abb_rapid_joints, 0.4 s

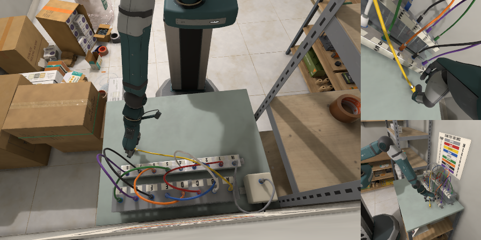R joints 23 59 96 -15 -8, 631 -226 44, 1 -10 -99, 96 -27 4, 8, tips 18 30 106, 18 63 108, 7 43 74. Torso joints 707. Base. Camera 884 -10 827, -44 -3 -90, -1 100 -3
MoveAbsJ [22.5,59.0,96.2,-14.7,-8.4], vmax, fine, tool0;
g_MoveTo 8.0;
Set_thumb [17.8,30.4,106.3];
Set_index [17.8,63.5,107.5];
Set_middle [6.7,43.4,73.8];
Set_torso [707.5];
Set_base [0.0,0.0,0.0];

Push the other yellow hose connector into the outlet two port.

MoveAbsJ [22.5,60.7,95.2,-15.6,-9.1], vmax, fine, tool0;
g_MoveTo 8.3;
Set_thumb [17.9,30.2,106.3];
Set_index [17.8,64.0,107.5];
Set_middle [6.6,43.4,73.7];
